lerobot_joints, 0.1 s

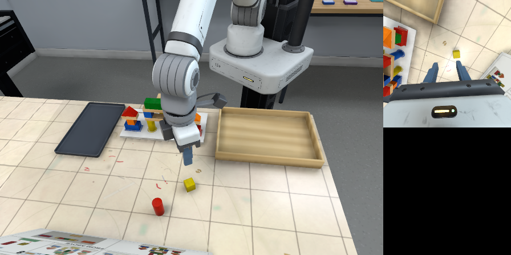R joints -23 41 86 -1 53 48, 619 237 113, -1 -1 -100, 41 91 -1, 45. Torso joints 437. Base. Camera 847 526 566, -47 -53 -71, -72 70 -4
{"j1.pos": -23.1, "j2.pos": 41.5, "j3.pos": 86.2, "j4.pos": -0.5, "j5.pos": 53.0, "j6.pos": 47.9, "grip.pos": 41, "t1.pos": 437.5, "forward.pos": 0.0, "left.pos": 0.0, "turn_left.pos": 0.0}

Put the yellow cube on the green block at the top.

{"j1.pos": -24.3, "j2.pos": 46.2, "j3.pos": 82.4, "j4.pos": 0.0, "j5.pos": 51.8, "j6.pos": 46.2, "grip.pos": 41, "t1.pos": 437.5, "forward.pos": -0.1, "left.pos": 0.1, "turn_left.pos": 0.0}
